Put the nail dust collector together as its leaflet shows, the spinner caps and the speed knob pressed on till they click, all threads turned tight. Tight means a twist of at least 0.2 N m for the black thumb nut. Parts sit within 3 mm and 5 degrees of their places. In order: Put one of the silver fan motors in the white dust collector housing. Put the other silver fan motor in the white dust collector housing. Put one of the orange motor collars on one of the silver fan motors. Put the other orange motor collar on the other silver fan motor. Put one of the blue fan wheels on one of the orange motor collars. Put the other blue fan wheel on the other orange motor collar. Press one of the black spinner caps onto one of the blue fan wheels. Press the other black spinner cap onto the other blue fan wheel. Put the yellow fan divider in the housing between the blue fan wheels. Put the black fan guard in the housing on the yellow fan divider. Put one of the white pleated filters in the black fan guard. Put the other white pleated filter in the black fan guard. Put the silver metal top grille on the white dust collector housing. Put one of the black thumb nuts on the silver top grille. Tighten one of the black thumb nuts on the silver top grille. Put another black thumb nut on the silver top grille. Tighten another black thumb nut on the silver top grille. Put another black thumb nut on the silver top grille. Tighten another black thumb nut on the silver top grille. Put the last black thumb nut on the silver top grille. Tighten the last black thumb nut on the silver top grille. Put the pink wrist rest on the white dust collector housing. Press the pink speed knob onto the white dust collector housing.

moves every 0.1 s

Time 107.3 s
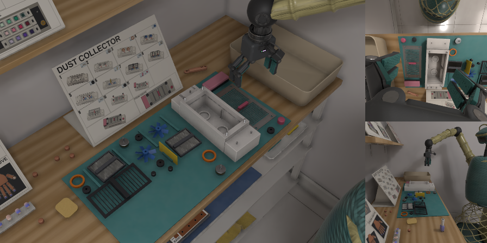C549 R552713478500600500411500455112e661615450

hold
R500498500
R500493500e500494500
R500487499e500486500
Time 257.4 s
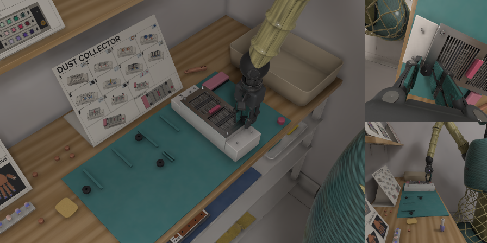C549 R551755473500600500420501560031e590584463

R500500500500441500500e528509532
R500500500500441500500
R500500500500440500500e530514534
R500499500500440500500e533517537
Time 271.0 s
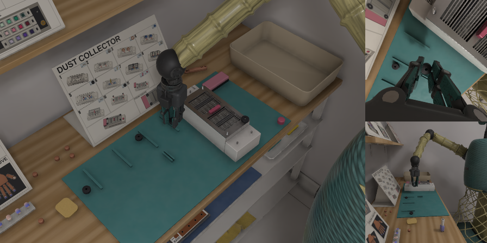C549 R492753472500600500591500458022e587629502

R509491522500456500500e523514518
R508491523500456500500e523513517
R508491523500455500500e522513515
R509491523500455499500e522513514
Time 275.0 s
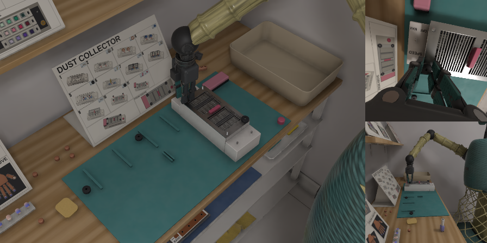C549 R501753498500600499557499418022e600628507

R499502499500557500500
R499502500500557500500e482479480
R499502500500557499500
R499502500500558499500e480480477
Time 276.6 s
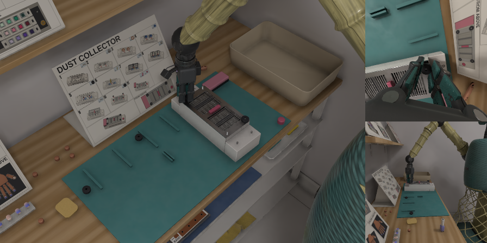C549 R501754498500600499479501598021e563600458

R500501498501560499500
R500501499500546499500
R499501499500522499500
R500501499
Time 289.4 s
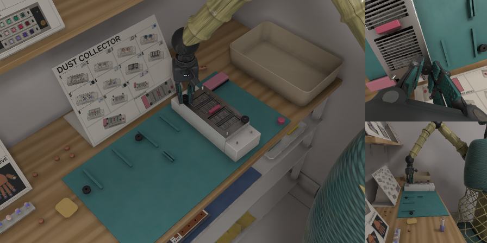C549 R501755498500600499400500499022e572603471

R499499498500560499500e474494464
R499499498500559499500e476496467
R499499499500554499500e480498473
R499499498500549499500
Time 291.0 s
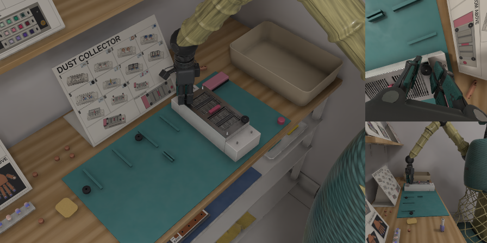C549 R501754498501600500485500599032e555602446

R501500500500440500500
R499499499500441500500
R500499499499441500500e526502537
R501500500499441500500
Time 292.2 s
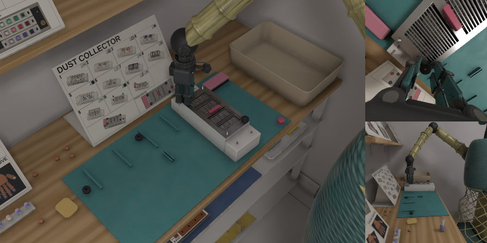C549 R501754498501600500482500402032e586612490

R500500500500442500500
R500500500500443500500e521523526
R500500499499443500500
R500500500499443500500
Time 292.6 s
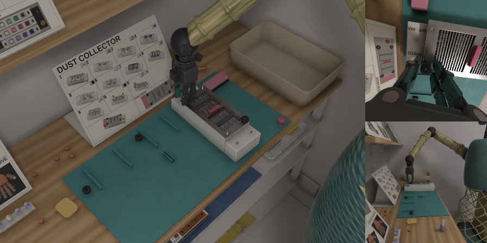C549 R501754498501600499563499422032e595621501

R500500500500444500500e515520518
R499500499500446501500
R500501500500446500500
R500501500500446500500e511520514
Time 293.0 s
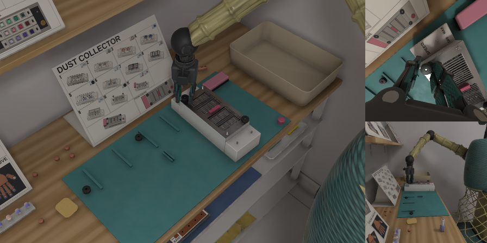C549 R501755498501600500600499494032e600629508

R500500499500446500500
R500500500500446500500e510517511
R500499500500446500500
R500500500500447500500e509517510
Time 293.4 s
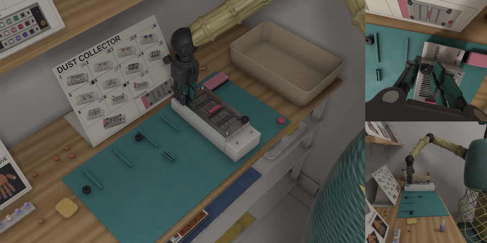C549 R501754498501600500573500568032e604637513

R500500499500450500500
R500501499499468500500
R500500500500488500500
hold
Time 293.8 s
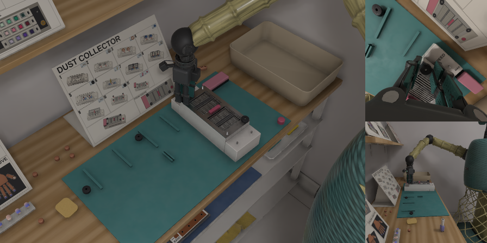C549 R501755498500600500542500591032e606641515

hold
R500500499500523500483e498497498
R499500499500545500500
R499499499500553500500
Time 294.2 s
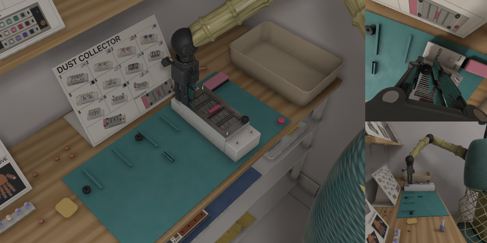C549 R501755498500600500576500565023e605639514

R499499500500553500500e493486492
R500499500500553500500
R500499500500554500500
R500499500500554500500e490482488
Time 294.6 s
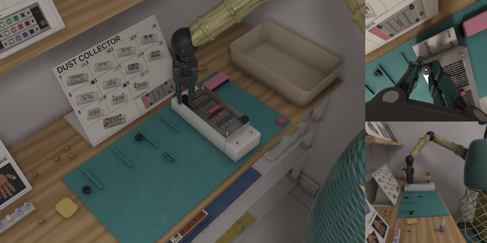C549 R501755498500600499600500491023e602632510

R499499499501553500500
R500499499500554500500e488481485
R499498499500555500500
R500498499500555499500e485480482
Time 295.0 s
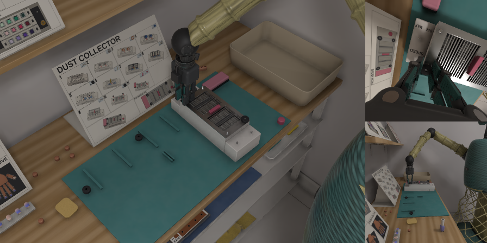C549 R501755498500600499561499421023e597623503

R500498499500556499500
R500498499500556499500e482479478
R500498499500556499500
R500498499500556499500e480481475
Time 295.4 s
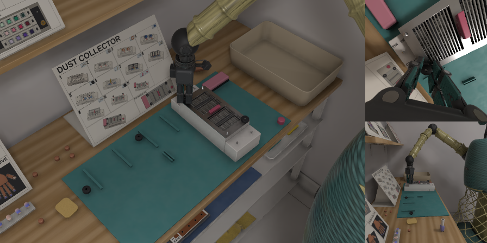C549 R501755498500600499482499402023e589615494

R500498499500556499500
R500498499500555499500
R500498499500556499500e477484470
R500498499500556499500
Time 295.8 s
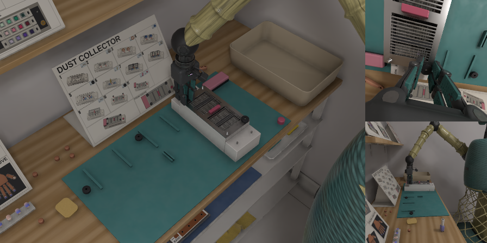C549 R501755498500600499415500448023e580607482

R500498499500556500500
R500498499501556500500e476488467
R499499499501556499500
R499499499500556499500
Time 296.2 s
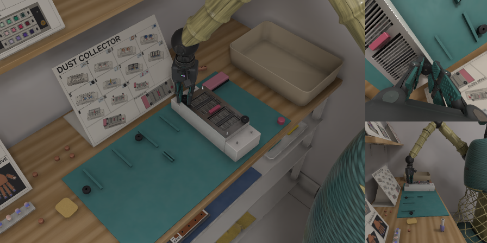C549 R501755498500600499404501529022e570603469

R499499499500556500500
R500499499500556500500e477497467
R500499499500557499500
R500499499500557499500e476501466
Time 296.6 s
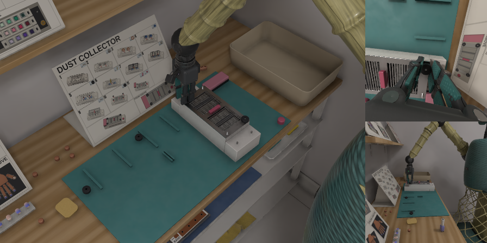C549 R501755498500600499458501591022e560601454

R499500499501556499500
R499500499501541500500
R499500499501519500500
hold
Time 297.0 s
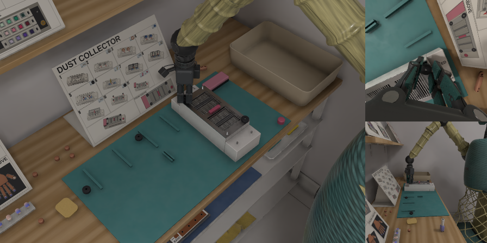C549 R501755498501600500504500600023e553602444

R500500499
R500500499500500500517
Re504499505
hold
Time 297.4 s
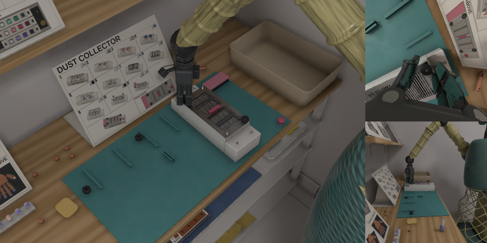C549 R501755498501600500504500600040e553602444

hold
hold
R500499499
R500498500
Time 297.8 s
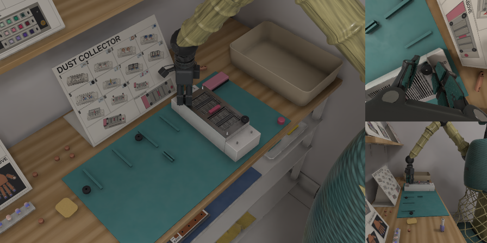C549 R501754498501600500504500600040e553602444

R500491500500499500500
R499481499500497500500
R494479495500490500500
R487486490499482500500
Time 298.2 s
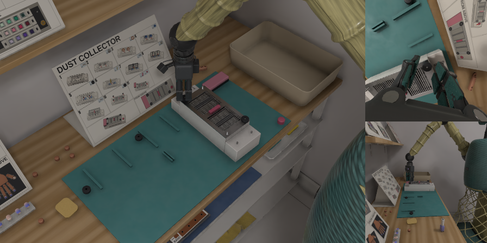C549 R499748496500600500494500600040e556599443

R479496485499472500500
R473504482500463500500
R472509480500458500500
R474511481500457500500
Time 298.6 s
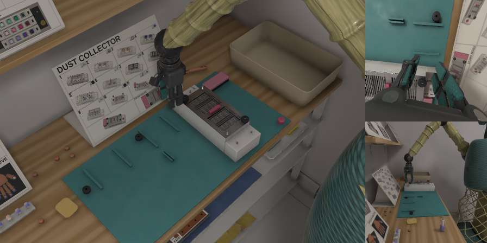C549 R490749490501600500448501586040e555600445

R475512482500457500500e499513520
R476512483500457501500e500514521
R476511484499456501500e499515520
R476511483499456500500e497517518
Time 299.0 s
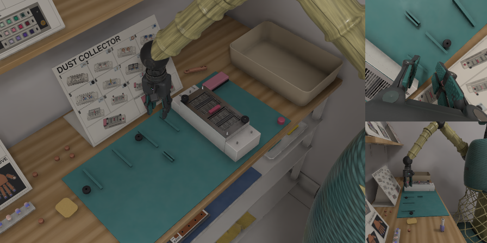C549 R479754482501600500407501536040e554607453

R475511483500457500500e495519517
R476513482500457500500e494521517
R475515482500457501500
R474518482500458501500
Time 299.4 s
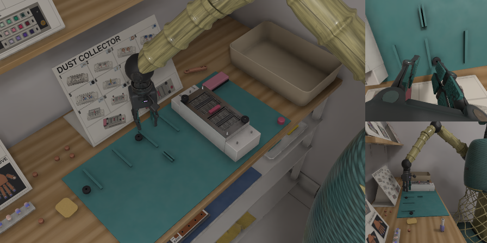C549 R467761474501600500407501464040e551616460

R478520484500464501500
R485520489500474500500
R493515495500485500500
R498506498500494501500
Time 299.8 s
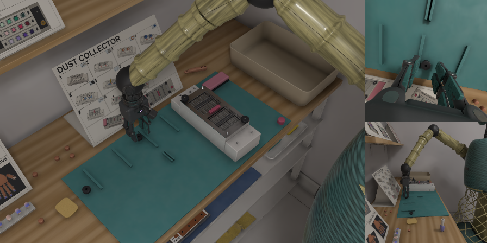C549 R461768470501600500425501434040e547626463

hold
hold
R500500500
R500505501
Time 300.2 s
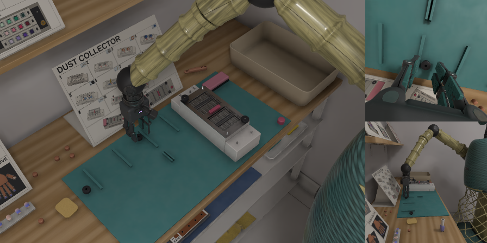C549 R461768470500600500425500434040e547626464

R500509501
R500510500
R500509500
R500508500
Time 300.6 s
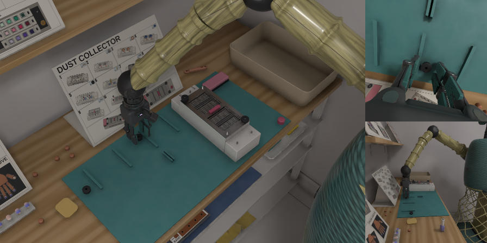C549 R461772470500600500424500434040e546628464

R500506500e500506504
Re501504504
hold
hold
hold
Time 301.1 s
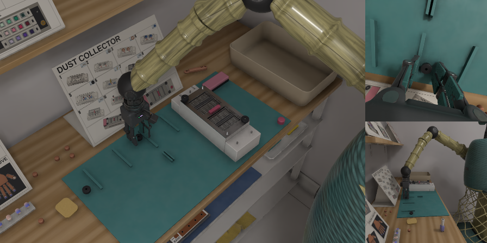C549 R461774470500600500424500434040e546630465

R500500500500500500460
hold
hold
hold
hold
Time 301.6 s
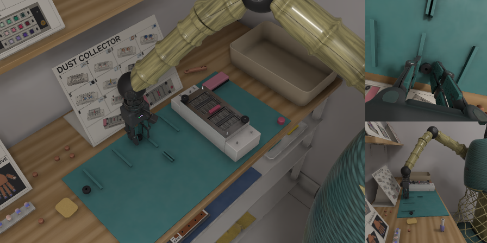C549 R461774470500600500424500434024e546630465

hold
hold
hold
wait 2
R500489499
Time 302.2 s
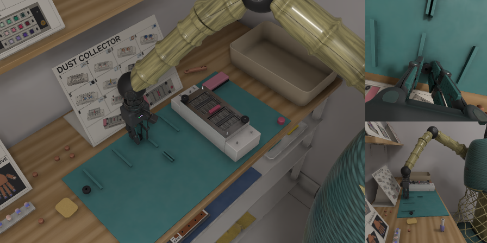C549 R461773470500600500424500434023e546630465

R501477499500499500500
R501468500500498500500
R502466501500495500500
R508470506499484499500
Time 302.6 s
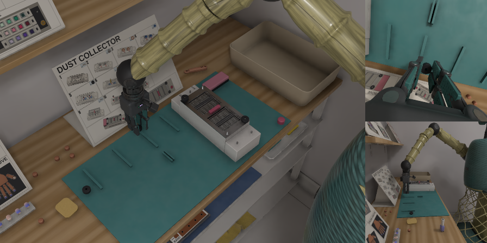C549 R462760470500600500429500429023e550622464

R516476512499473499500
R523482518500465500500e532493533
R527486520500459500500
R528491520500456500500
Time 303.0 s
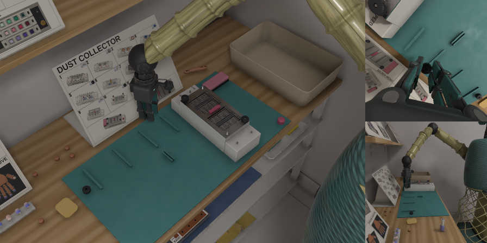C549 R472753478500600500477500403023e563618477

R526493519500457499500
R524494519500457499500e534508533
R524494519500456500500e535510533
R524495518500456500500e534510530
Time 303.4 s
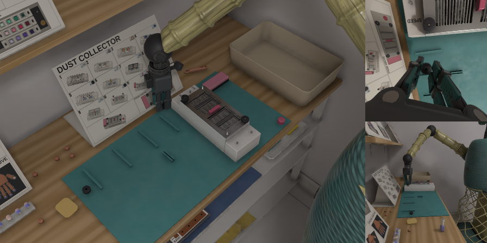C549 R481750485500600500534500406023e578620491

R524494517500456500500e533510528
R523495516500456499500e532512526
R523494517500456499500e532511523
R523495517500457500500e533512522
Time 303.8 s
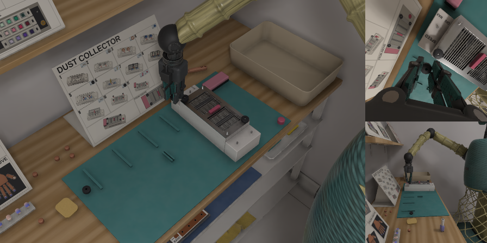C549 R493747494500600500589499454023e593625502

R524494518500457500500e534512521
R525494518500456500500e534512519
R525494519500456500500e534511517
R526494520500456499500e535511516
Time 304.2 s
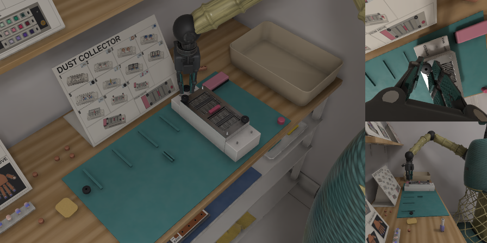C549 R504745502500600499598500518023e608630511

R528495520500457499500e535512515
R528498520500460500500e535513514
R526503519500465500500e531513512
R518510513500475500500e519512508
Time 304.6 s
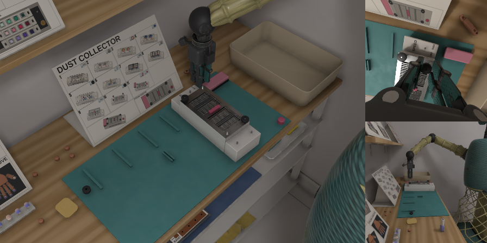C549 R515745511500600499574501567023e623635517

R509514507500484500500e507511505
R502511502500492499500e500508503
R500505500
R500501499501500500500
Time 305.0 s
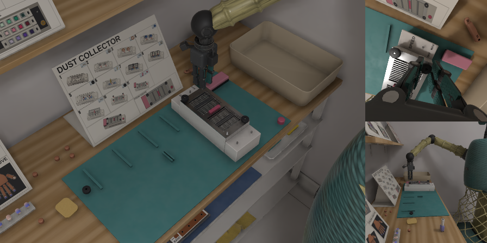C549 R516749512501600499566500575023e625639519

hold
hold
R499499500
hold
